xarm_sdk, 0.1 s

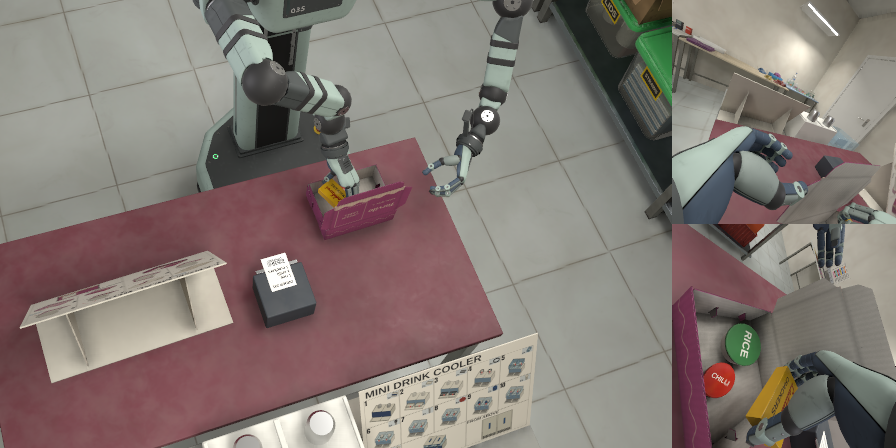R 470 -32 94, 12 -28 -95, 91 41 0, 73, tips 13 -4 105, 18 81 106, 3 81 106, -11 81 102. L 551 158 195, -3 -97 -23, -99 0 12, 31, tips 12 -18 104, 18 -61 105, 3 -61 105, -10 -62 102. Base. Camera 1289 -553 1876, -37 24 -90, 35 93 11
right.set_servo_cartesian([469.6, -31.7, 93.7, -179.9, 17.6, 114.5])
right.set_gripper_position(769)
right.move_thumb(12.8, -4.4, 104.7)
right.move_index(17.7, 81.1, 105.7)
right.move_middle(3.2, 81.1, 106.0)
right.move_ring(-10.8, 80.6, 102.0)
left.set_servo_cartesian([550.5, 157.7, 194.8, 153.4, -75.0, -64.4])
left.set_gripper_position(326)
left.move_thumb(12.3, -17.6, 104.4)
left.move_index(17.7, -60.7, 105.2)
left.move_middle(3.2, -61.4, 105.3)
left.move_ring(-10.4, -61.8, 102.3)
base.move(0.0, 0.0, 0.0)

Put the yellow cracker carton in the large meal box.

right.set_servo_cartesian([475.6, -31.5, 69.0, -179.9, 17.7, 114.6])
right.set_gripper_position(627)
right.move_thumb(13.8, 1.6, 106.7)
right.move_index(17.7, 76.8, 106.4)
right.move_middle(3.3, 79.9, 106.2)
right.move_ring(-10.7, 78.5, 102.1)
left.set_servo_cartesian([550.6, 157.9, 194.8, 153.4, -75.0, -64.4])
left.set_gripper_position(321)
left.move_thumb(12.5, -18.0, 104.5)
left.move_index(17.7, -61.6, 105.4)
left.move_middle(3.2, -61.3, 105.3)
left.move_ring(-10.4, -61.7, 102.3)
